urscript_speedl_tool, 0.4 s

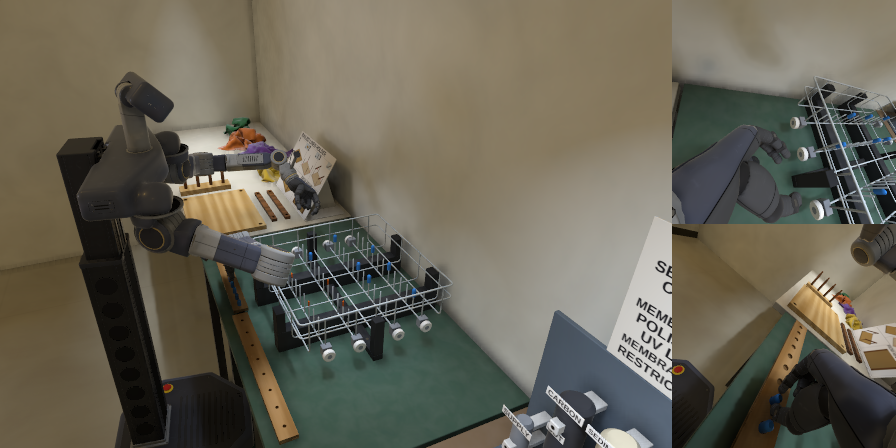R -362 952 1377, -3 100 8, -42 -8 90, 7, tips 15 31 125, 15 63 126, 7 44 74, -10 40 66, -21 39 59. L -107 815 1620, 4 47 -88, -86 -43 -27, 46, tips 14 -16 124, 23 -77 125, 6 -78 125, -10 -40 66, -22 -39 59. Base. Camera 986, 0 48 88, 100 0 0

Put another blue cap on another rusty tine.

speedl(in_tool([0.001, 0.000, 0.008, 0.00, 0.00, 0.00]), a=5) # right
rq_move(255) # right
set_thumb([0.000, 0.008, -0.003]) # right
set_index([0.002, -0.011, -0.004]) # right
set_middle([0.000, 0.000, 0.000]) # right
set_ring([0.000, 0.000, 0.000]) # right
set_little([0.000, 0.000, 0.000]) # right
speedl(in_tool([0.000, 0.000, 0.000, 0.00, 0.00, 0.00]), a=5) # left
rq_move(132) # left
set_thumb([0.000, 0.000, 0.000]) # left
set_index([0.000, 0.000, 0.000]) # left
set_middle([0.000, 0.000, 0.000]) # left
set_ring([0.000, 0.000, 0.000]) # left
set_little([0.000, 0.000, 0.000]) # left
set_base([0.000, 0.000, 0.000])
